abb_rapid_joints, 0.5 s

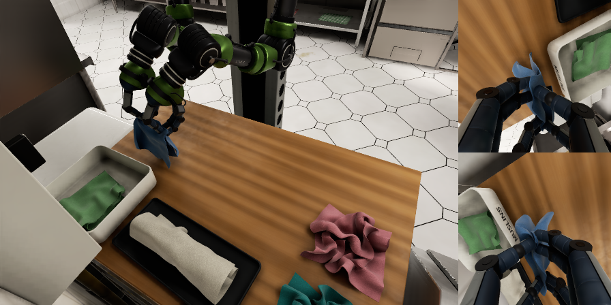R joints -31 16 106 -35 -85 -139, 575 -21 139, 17 -3 -98, -93 32 -17, 0, tips 0 -7 142, 12 8 144, -12 7 144. L joints -10 11 110 23 -70 163, 596 61 137, 18 -23 -96, 83 -49 27, 0, tips 0 7 142, 12 -10 145, -12 -7 144. Torso joints 686. Base. Camera 960 510 600, -57 -39 -72, -49 87 -7
T_ROB_R: MoveAbsJ [-30.5,16.1,105.9,-34.9,-84.6,-138.6], vmax, fine, tool0;
T_ROB_R: g_MoveTo 0.0;
T_ROB_R: Set_thumb [0.0,-6.8,141.5];
T_ROB_R: Set_index [11.5,7.5,143.8];
T_ROB_R: Set_middle [-11.5,6.6,143.9];
T_ROB_L: MoveAbsJ [-10.1,11.1,110.1,23.3,-69.5,163.2], vmax, fine, tool0;
T_ROB_L: g_MoveTo 0.0;
T_ROB_L: Set_thumb [0.0,7.2,141.5];
T_ROB_L: Set_index [11.5,-9.7,144.9];
T_ROB_L: Set_middle [-11.5,-7.1,144.5];
Set_torso [686.0];
Set_base [0.0,0.0,0.0];

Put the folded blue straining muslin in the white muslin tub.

T_ROB_R: MoveAbsJ [-26.3,19.6,97.5,-32.8,-78.9,-140.3], vmax, fine, tool0;
T_ROB_R: Set_thumb [0.0,10.8,131.6];
T_ROB_R: Set_index [11.5,-6.1,137.5];
T_ROB_R: Set_middle [-11.5,-6.8,137.4];
T_ROB_L: MoveAbsJ [-10.4,15.8,100.1,24.4,-63.6,161.0], vmax, fine, tool0;
T_ROB_L: Set_thumb [0.0,-10.7,131.9];
T_ROB_L: Set_index [11.5,6.3,137.5];
T_ROB_L: Set_middle [-11.5,7.8,136.5];
Set_base [0.0,-0.1,0.0];
